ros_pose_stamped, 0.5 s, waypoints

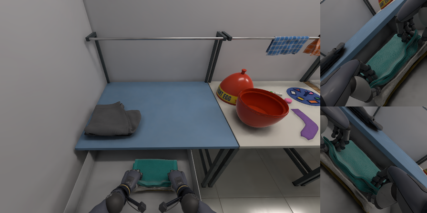R 401 -61 705, 21 6 -98, 94 25 22, 19, tips 15 30 124, 21 64 125, 4 64 125, -12 62 121, -28 63 110. L 404 115 705, 21 -6 -98, -93 28 -22, 20, tips 15 -29 125, 21 -65 126, 4 -65 125, -12 -63 122, -28 -64 109. Base. Head 0 42. Camera 133 0 1478, 74 0 -67, 0 -100 0
right_pose: {position: {x: 0.4012, y: -0.0610, z: 0.7055}, orientation: {x: 0.606, y: 0.788, z: 0.090, w: 0.066}}
right_gripper: {position: 0.0194}
right_thumb: {thumb_x: 0.0151, thumb_y: 0.0298, thumb_z: 0.1243}
right_index: {index_x: 0.0208, index_y: 0.0641, index_z: 0.1252}
right_middle: {middle_x: 0.0039, middle_y: 0.0642, middle_z: 0.1255}
right_ring: {ring_x: -0.0122, ring_y: 0.0617, ring_z: 0.1213}
right_little: {little_x: -0.0280, little_y: 0.0630, little_z: 0.1095}
left_pose: {position: {x: 0.4036, y: 0.1146, z: 0.7048}, orientation: {x: -0.592, y: 0.798, z: -0.089, w: 0.067}}
left_gripper: {position: 0.0203}
left_thumb: {thumb_x: 0.0152, thumb_y: -0.0294, thumb_z: 0.1245}
left_index: {index_x: 0.0211, index_y: -0.0646, index_z: 0.1257}
left_middle: {middle_x: 0.0039, middle_y: -0.0647, middle_z: 0.1252}
left_ring: {ring_x: -0.0122, ring_y: -0.0630, ring_z: 0.1216}
left_little: {little_x: -0.0276, little_y: -0.0637, little_z: 0.1093}
base: {forward: 0.0000, left: 0.0000, turn_left: 0.000}
head: {pan: 0.000, tilt: 0.734}

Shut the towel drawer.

right_pose: {position: {x: 0.3890, y: -0.0641, z: 0.7067}, orientation: {x: 0.608, y: 0.790, z: 0.066, w: 0.051}}
right_gripper: {position: 0.0403}
right_thumb: {thumb_x: 0.0150, thumb_y: 0.0166, thumb_z: 0.1243}
right_index: {index_x: 0.0208, index_y: 0.0773, index_z: 0.1253}
right_middle: {middle_x: 0.0038, middle_y: 0.0768, middle_z: 0.1255}
right_ring: {ring_x: -0.0123, ring_y: 0.0776, ring_z: 0.1215}
right_little: {little_x: -0.0272, little_y: 0.0793, little_z: 0.1096}
left_pose: {position: {x: 0.3918, y: 0.1184, z: 0.7070}, orientation: {x: -0.594, y: 0.800, z: -0.067, w: 0.052}}
left_gripper: {position: 0.0403}
left_thumb: {thumb_x: 0.0147, thumb_y: -0.0167, thumb_z: 0.1245}
left_index: {index_x: 0.0211, index_y: -0.0768, index_z: 0.1253}
left_middle: {middle_x: 0.0039, middle_y: -0.0770, middle_z: 0.1253}
left_ring: {ring_x: -0.0122, ring_y: -0.0778, ring_z: 0.1215}
left_little: {little_x: -0.0272, little_y: -0.0785, little_z: 0.1094}
base: {forward: -0.0001, left: 0.0000, turn_left: 0.000}
